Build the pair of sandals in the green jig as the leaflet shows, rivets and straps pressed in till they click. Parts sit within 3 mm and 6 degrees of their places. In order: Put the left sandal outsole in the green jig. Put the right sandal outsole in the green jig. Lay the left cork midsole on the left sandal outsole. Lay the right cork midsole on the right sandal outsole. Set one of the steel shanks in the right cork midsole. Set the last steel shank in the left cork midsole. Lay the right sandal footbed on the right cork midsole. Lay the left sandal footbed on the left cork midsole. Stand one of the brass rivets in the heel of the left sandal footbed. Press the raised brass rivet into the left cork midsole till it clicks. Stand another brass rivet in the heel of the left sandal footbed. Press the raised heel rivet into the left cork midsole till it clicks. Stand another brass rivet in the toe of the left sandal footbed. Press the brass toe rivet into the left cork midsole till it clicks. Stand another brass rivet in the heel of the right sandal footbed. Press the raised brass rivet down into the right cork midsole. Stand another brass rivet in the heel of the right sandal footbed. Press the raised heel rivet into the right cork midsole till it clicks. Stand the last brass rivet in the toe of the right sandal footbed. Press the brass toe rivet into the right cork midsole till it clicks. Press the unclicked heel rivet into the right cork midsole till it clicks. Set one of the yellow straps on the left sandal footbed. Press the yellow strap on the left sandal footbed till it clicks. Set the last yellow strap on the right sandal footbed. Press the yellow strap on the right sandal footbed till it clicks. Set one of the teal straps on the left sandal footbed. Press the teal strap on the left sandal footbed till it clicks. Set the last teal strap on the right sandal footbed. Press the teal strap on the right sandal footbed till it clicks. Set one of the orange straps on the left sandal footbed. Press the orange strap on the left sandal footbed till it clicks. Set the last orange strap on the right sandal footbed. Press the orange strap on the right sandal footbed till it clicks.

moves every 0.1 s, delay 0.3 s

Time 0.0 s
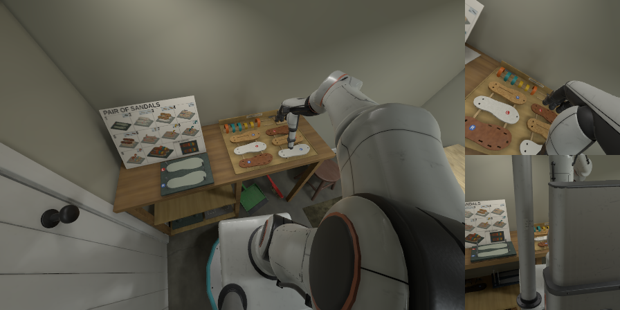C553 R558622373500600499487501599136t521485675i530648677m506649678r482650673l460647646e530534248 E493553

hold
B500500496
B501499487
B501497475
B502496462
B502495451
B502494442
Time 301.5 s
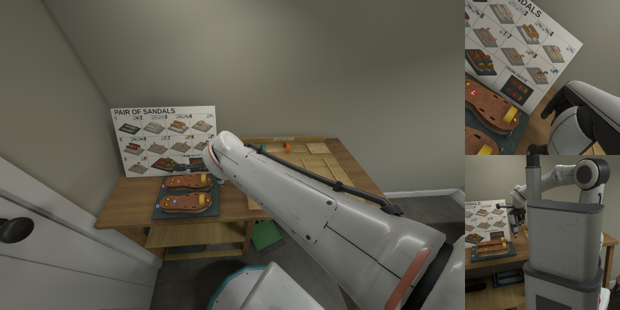C546 R493626345499600503493497600038t522525676i521608678m509562605r486557594l470556585e553534225 E543546

R532499539504500500500
R532499540
R534499540503501499500
R534499540504501499500
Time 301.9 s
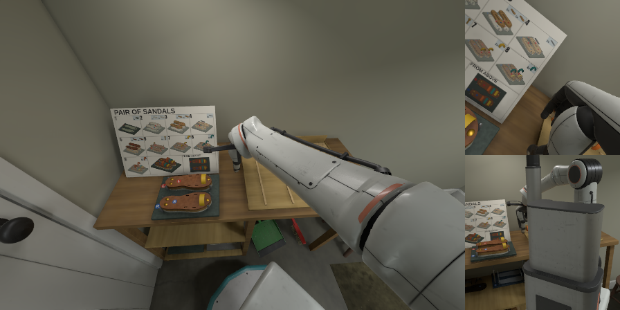C546 R507626362499600506493494600039t521525676i521608678m509562605r486557594l470556585e550534233 E543546

R531501537
R529503535
R523509528502500500500
R517514520
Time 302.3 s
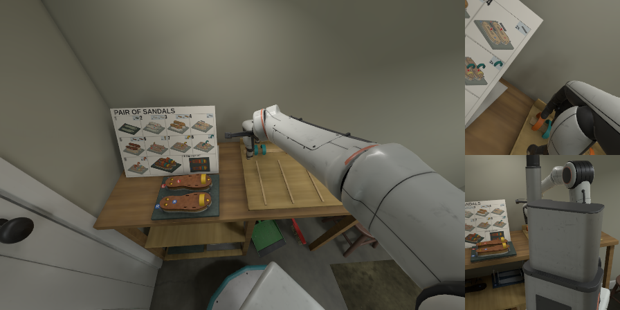C546 R521626380499600509493490599039t521525676i521608678m509562605r486557594l470556585e549536244 E543546

R510517511
R503515503
R500509499
hold
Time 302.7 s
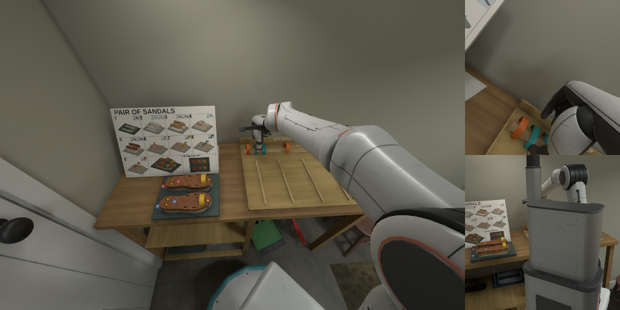C546 R531630393499599511493489599039t521525676i521608678m509562605r486557594l470556585e549539255 E543546

hold
hold
hold
hold
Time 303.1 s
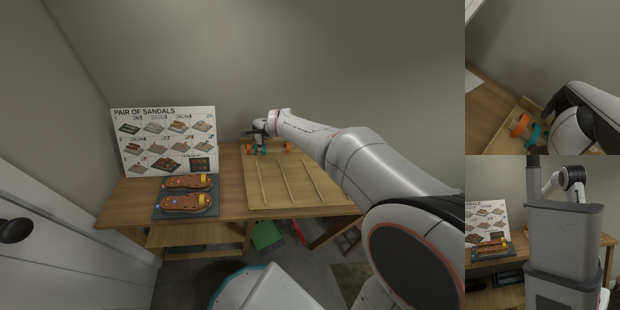C546 R532634394499599511493489599039t521525676i521608678m509562605r486557594l470556585e549539257 E543546

R499499499
hold
hold
hold
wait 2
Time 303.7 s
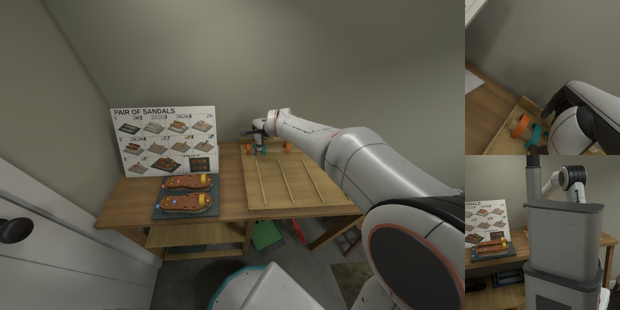C546 R531634394499599512493488599039t521525676i521608678m509562605r486557594l470556585e549539257 E543546

R501503499501501500500
R501507499
R501509500
R501510500
R501509499
R501506499
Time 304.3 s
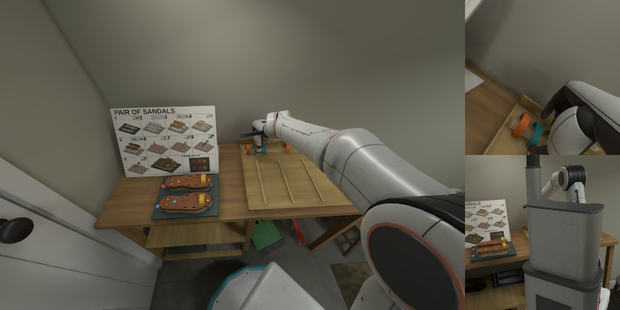C546 R531637394499599512494488599039t521525676i521608678m509562605r486557594l470556585e549540258 E543546

hold
R500500499
hold
hold
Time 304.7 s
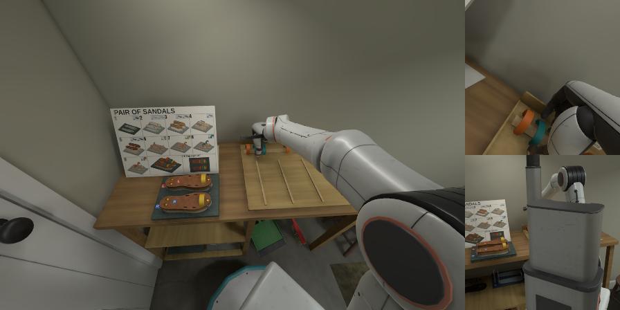C546 R532640394499599512494488599039t521525676i521608678m509562605r486557594l470556585e549540259 E543546

Rt500504500i500498500
Rt500509500i500492500
Rt500513500i500489500
Rt500512500i500489500
Rt500501500i501498500
Rt501508498i502491498m500500497r499501497l500500497
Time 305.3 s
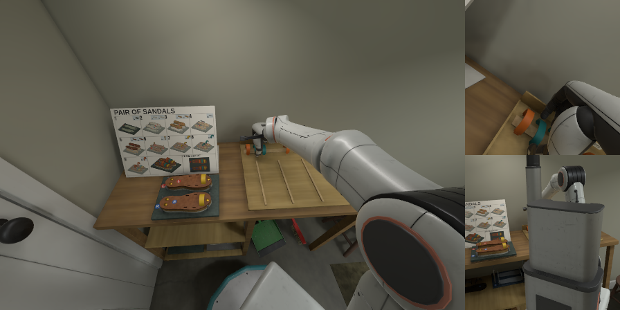C546 R532640394499599512494488599031t521530677i521604678m509562605r486557594l470556585e549540259 E543546

Rt501516496i502483496m500499495r500500496l501500496
Rt502519495i502481495m500500495r500500496
Rt502521495i502480495m500500495r500500496l501501496
Rm500500495r500500496l501501496
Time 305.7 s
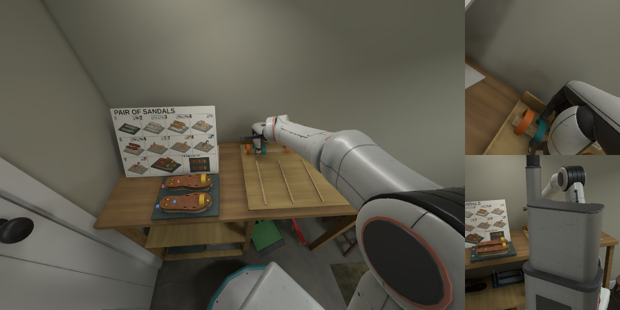C546 R532640394499599512494488599028t521532677i522602678m509562605r486557594l470556584e549540259 E543546

R501498499m500500496r500500496
R501491499m500500496r500501496l500501497
R500482499m500500496r499501496l500501497
R500472499
